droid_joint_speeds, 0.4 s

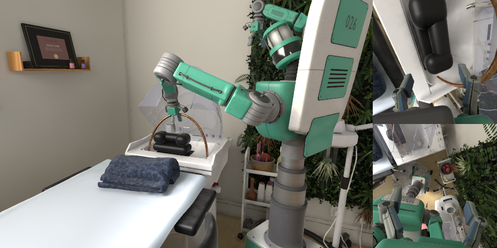R joints 168 8 30 59 -15 -113 23, 408 -241 785, 0 0 -100, 0 -100 0, 116. L joints 122 36 46 91 -53 -49 65, 599 219 331, 17 -30 -94, 47 -81 35, 92. Torso joints 237. Base. Camera -500 1002 637, 77 -60 -22, -61 -79 0

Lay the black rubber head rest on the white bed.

[0.00, 0.00, 0.00, 0.00, 0.00, 0.00, 0.00, 0.00, -0.24, -0.32, 0.01, -0.47, 0.09, -0.14, -0.12, 0.21, 0.000, 0.000, 0.000, 0.000]
